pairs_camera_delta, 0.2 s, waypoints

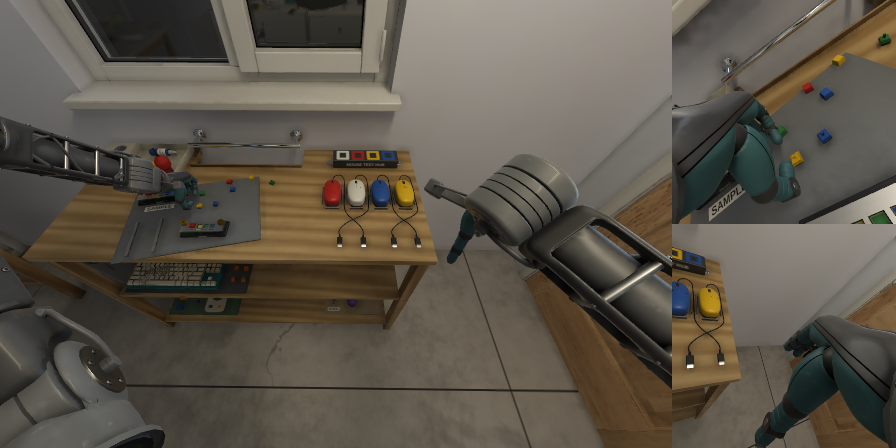R 244 23 471, 0 61 80, 66 -60 46, 96, tips 15 -12 123, 21 106 124, 4 106 125, -13 107 122. L -444 -72 785, 1 61 79, 4 79 -61, 14, tips 17 -27 106, 17 -68 108, 6 -43 72, -10 -40 64. Camera 625, 0 -61 -79

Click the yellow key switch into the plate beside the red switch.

R: position x=+0 y=+1 z=+0 rotation rx=-0.1 ry=-0.1 rz=+0.0 | L: position x=-2 y=+5 z=+13 rotation rx=+0.5 ry=-0.6 rz=-0.8 grip=-1 thumb thumb_x=+0 thumb_y=+0 thumb_z=+0 index index_x=+0 index_y=+0 index_z=+0 middle middle_x=-1 middle_y=+0 middle_z=+1 ring ring_x=+0 ring_y=+0 ring_z=+2
